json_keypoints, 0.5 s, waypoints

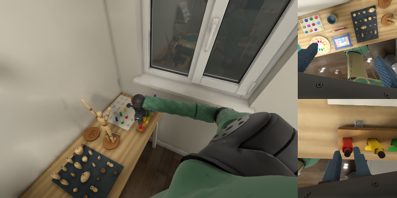R 604 -329 898, 0 0 -100, 68 -73 0, 24. L 562 309 1551, 0 0 -100, 0 -100 0, 110. Base. Head -37 43. Camera 127 -49 1652, 58 -43 -69, -60 -80 0
{"right": {"points": [604.3, -329.2, 1018.3, 588.9, -312.9, 898.3, 619.0, -345.5, 898.2]}, "left": {"points": [562.6, 309.3, 1670.8, 562.4, 244.3, 1550.8, 562.3, 374.3, 1550.8]}, "base": [0.0, 0.0, 0.000], "head": [-0.640, 0.759]}

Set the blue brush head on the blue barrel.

{"right": {"points": [613.9, -332.3, 1035.0, 595.0, -312.9, 915.1, 631.7, -351.6, 914.9]}, "left": {"points": [562.7, 309.2, 1670.9, 562.5, 244.1, 1550.9, 562.4, 374.1, 1550.8]}}
